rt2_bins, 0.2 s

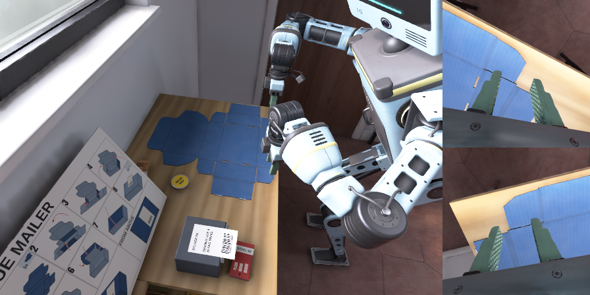R 451 -91 81, 0 9 -100, 4 100 9, 40. L 463 240 84, 0 -9 -100, -18 98 -9, 40. Base. Camera 587 839 719, 5 -72 -70, -99 -10 4

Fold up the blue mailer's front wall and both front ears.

0 127 125 118 129 129 126 162 131 123 121 128 125 92 162 128 128 128
